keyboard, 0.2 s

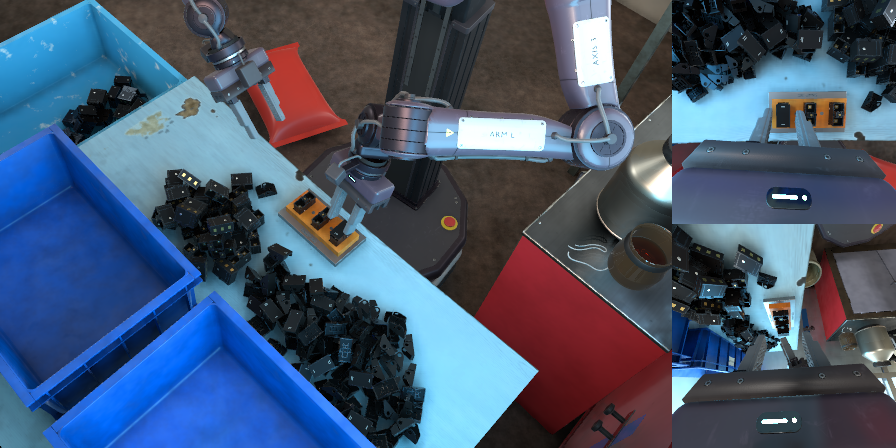R -74 885 764, 47 75 -46, 70 0 71, 52. L 69 956 610, -24 94 -24, -64 3 77, 33. Base. Camera 1043, 5 85 53, 100 -6 0

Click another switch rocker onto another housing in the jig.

L> a12 r9 s5 k4 e11 l2
